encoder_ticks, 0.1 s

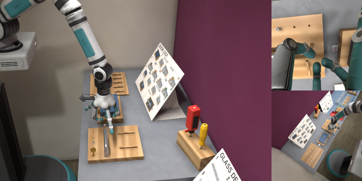R joints 30 48 105 0 26 -59, 499 -254 902, 0 0 -100, 88 48 0, 19, tips 0 -18 133, 111 -36 131, 11 14 133, -10 14 133, -112 -37 129. Torso joints 826. Base. Camera 452 -1350 1713, 15 85 -51, 99 -16 2
2390,2599,3244,2046,2349,1380,19,0,-18,133,111,-36,131,11,14,133,-10,14,133,-112,-37,129,826,0,0,2048

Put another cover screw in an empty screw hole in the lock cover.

2417,2601,3243,2046,2348,1155,19,0,-18,133,113,-37,129,11,14,133,-10,14,133,-112,-36,130,826,0,0,2048
